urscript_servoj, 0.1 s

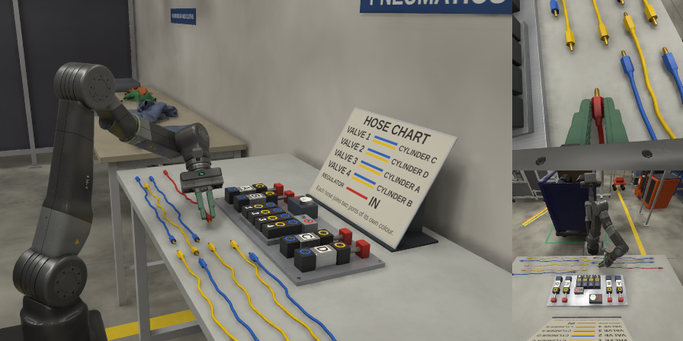R joints -35 26 91 -30 90 -37, 459 79 41, -3 -63 -78, -99 15 -8, 14. Torso joints 282. Base. Camera 69 -1106 551, 39 87 -30, 92 -40 2
servoj([-0.6179, 0.4479, 1.5830, -0.5171, 1.5704, -0.6519])
rq_move(224)
set_torso([0.282])
set_base([0.000, 0.000, 0.0000])

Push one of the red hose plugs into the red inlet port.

servoj([-0.5432, 0.4042, 1.5507, -0.4845, 1.5180, -0.6245])
rq_move(255)
set_base([0.000, 0.000, 0.0003])
